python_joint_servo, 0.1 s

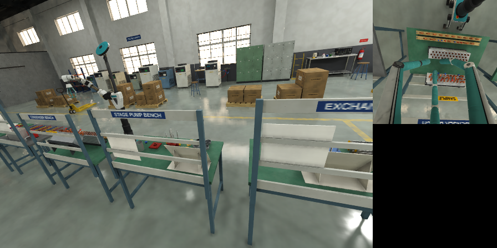R joints -10 134 37 88 135 -105 -41, 453 -406 694, 5 3 -100, 41 91 5, 30, tips 0 -21 200, 19 11 200, -19 11 200. Torso joints 443. Base. Camera 2020 2133 1079, -83 -37 -41, -35 93 -13
arm.servo_j([-0.168, 2.337, 0.649, 1.542, 2.359, -1.824, -0.713])
arm.gripper.move(0.030)
arm.move_thumb(0.000, -0.021, 0.200)
arm.move_index(0.019, 0.011, 0.200)
arm.move_middle(-0.019, 0.011, 0.200)
torso.move(0.443)
base.move(0.000, 0.000, 0.000)

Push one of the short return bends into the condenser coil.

arm.servo_j([0.001, 2.214, 0.448, 1.608, 2.327, -1.808, -0.600])
